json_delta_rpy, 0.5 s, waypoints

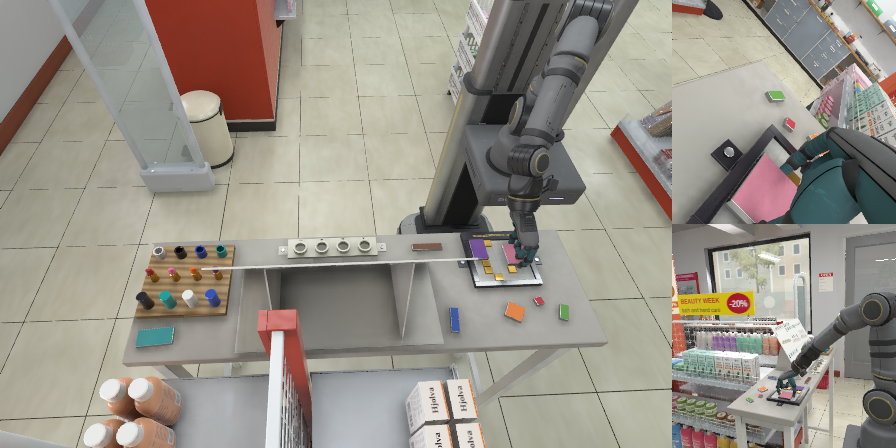R 423 -122 883, 0 1 -100, 100 1 0, 33, tips 13 7 105, 13 69 106, 5 37 57. Base. Camera 879 -552 1631, -59 2 -81, 3 100 1

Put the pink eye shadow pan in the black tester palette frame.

{"arm": {"position": {"x": -0.2, "y": -0.3, "z": -3.0}, "rotation": {"roll": -0.4, "pitch": -0.3, "yaw": 0.5}, "grip": 0.23, "thumb": {"thumb_x": 0.0, "thumb_y": 4.2, "thumb_z": 0.0}, "index": {"index_x": -0.2, "index_y": -4.1, "index_z": -0.1}, "middle": {"middle_x": 0.0, "middle_y": 0.0, "middle_z": 0.2}}, "base": {"forward": 0.0, "left": 0.1, "turn_left": 0.0}}
